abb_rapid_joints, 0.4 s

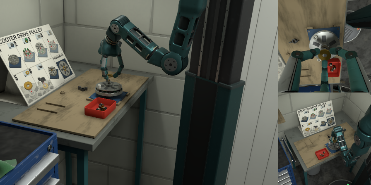R joints 69 3 120 -17 -86 -157, 179 -342 120, 0 0 -100, 10 99 0, 32, tips 0 -23 151, 21 12 152, -21 12 152. Torso joints 845. Base. Camera 1057 730 594, -66 -66 -37, -72 69 6
MoveAbsJ [68.6,2.7,119.5,-17.2,-85.6,-157.1], vmax, fine, tool0;
g_MoveTo 31.7;
Set_thumb [0.0,-23.3,151.4];
Set_index [21.3,12.3,151.5];
Set_middle [-21.2,12.2,151.5];
Set_torso [845.1];
Set_base [0.0,0.0,0.0];

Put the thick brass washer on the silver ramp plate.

MoveAbsJ [68.7,1.8,117.3,-17.2,-82.6,-156.3], vmax, fine, tool0;
g_MoveTo 16.7;
Set_thumb [0.0,-17.9,149.3];
Set_index [12.3,9.3,147.5];
Set_middle [-12.1,7.2,148.4];
